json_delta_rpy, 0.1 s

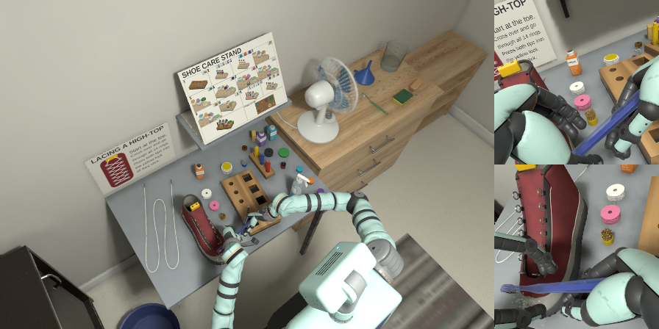R 479 -22 136, -26 82 -50, 85 -5 -52, 0, tips 12 38 104, 17 45 105, 3 41 105. L 491 9 147, 6 -46 -89, -100 -2 -5, 30, tips 13 -18 104, 17 -61 105, 3 -61 105. Base. Camera 42 364 1505, 42 -36 -83, -62 -78 3

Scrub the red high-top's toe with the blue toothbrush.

{"left": {"position": {"x": -0.2, "y": 0.0, "z": -1.0}}}
